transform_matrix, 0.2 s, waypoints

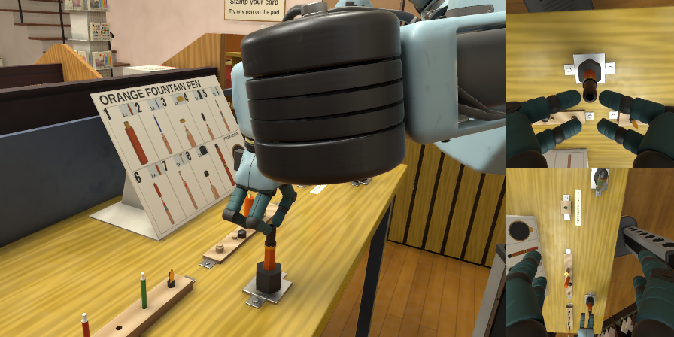R 250 -299 330, 0 0 -100, -97 26 0, 112, tips 19 -66 131, 19 66 131, -19 66 131, -19 -66 131. L 374 87 99, 0 0 -100, 37 93 0, 17, tips 19 17 109, 19 -17 109, -19 -17 109, -19 16 109. Base. Camera 305 626 397, 15 -93 -34, -98 -17 4
right matrix: -0.259 -0.966 -0.001 0.250 -0.966 0.259 0.000 -0.299 0.000 0.001 -1.000 0.330; gripper: 0.112; thumb: 0.019 -0.066 0.131; index: 0.019 0.066 0.131; middle: -0.019 0.066 0.131; ring: -0.019 -0.066 0.131
left matrix: -0.930 0.368 0.001 0.374 0.368 0.930 0.000 0.087 -0.001 0.001 -1.000 0.099; gripper: 0.017; thumb: 0.019 0.017 0.109; index: 0.019 -0.017 0.109; middle: -0.019 -0.017 0.109; ring: -0.019 0.016 0.109
base: 0.000 0.000 0.000

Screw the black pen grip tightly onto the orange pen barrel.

right matrix: -0.259 -0.966 0.000 0.250 -0.966 0.259 -0.001 -0.299 0.001 0.000 -1.000 0.330
left matrix: -0.999 0.043 -0.002 0.375 0.043 0.999 0.001 0.093 0.002 0.001 -1.000 0.098; index: 0.019 -0.016 0.109
